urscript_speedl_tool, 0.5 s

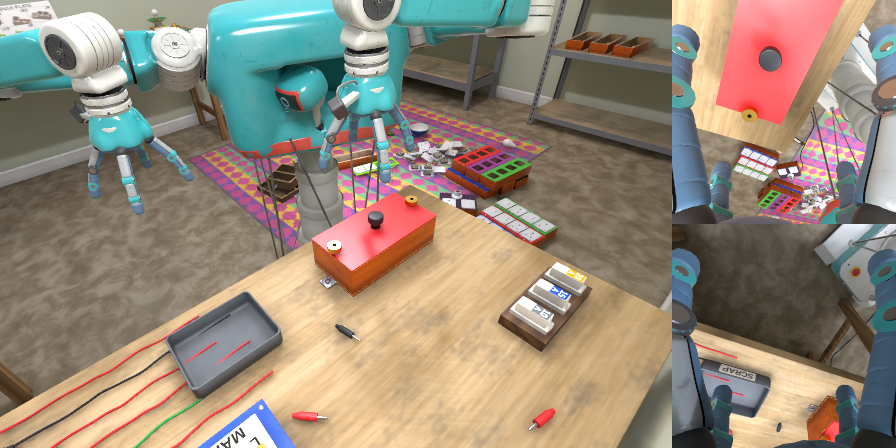R -343 307 523, -3 100 2, 95 2 30, 126, tips 0 -73 123, 72 0 123, 0 72 123, -72 0 123. L 34 276 526, 1 100 0, -96 1 -29, 126, tips 0 73 123, 73 0 123, 0 -73 123, -73 0 123. Base. Camera 481, -4 62 78, 100 6 0

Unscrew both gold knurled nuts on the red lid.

speedl(in_tool([0.001, 0.002, 0.001, 0.00, 0.00, 0.00]), a=5) # right
rq_move(0) # right
set_thumb([0.000, 0.000, 0.000]) # right
set_index([0.000, 0.000, 0.000]) # right
set_middle([0.000, 0.000, 0.000]) # right
set_ring([0.000, 0.000, 0.000]) # right
speedl(in_tool([0.000, -0.002, -0.001, 0.00, 0.00, 0.00]), a=5) # left
rq_move(0) # left
set_thumb([0.000, 0.000, 0.000]) # left
set_index([0.000, 0.000, 0.000]) # left
set_middle([0.000, 0.000, 0.000]) # left
set_ring([0.000, 0.000, 0.000]) # left
set_base([-0.001, -0.002, 0.035])
